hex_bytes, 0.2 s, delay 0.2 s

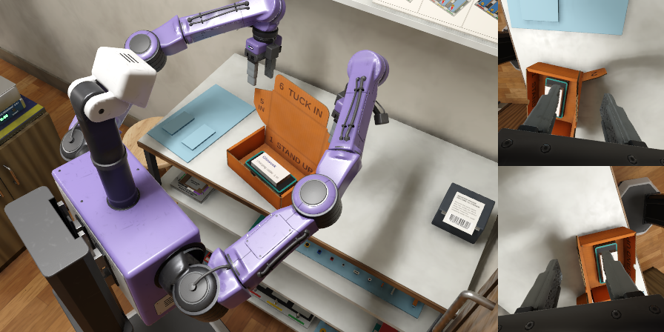R 240 901 847, -14 99 -5, -75 -14 -65, 56. L 33 900 1081, -7 99 -13, 74 14 65, 56. Base. Camera 1131, 0 77 64, 100 0 0

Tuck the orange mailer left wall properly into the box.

86A94185A86C7A49357017536678B17CF8177FE000800800800
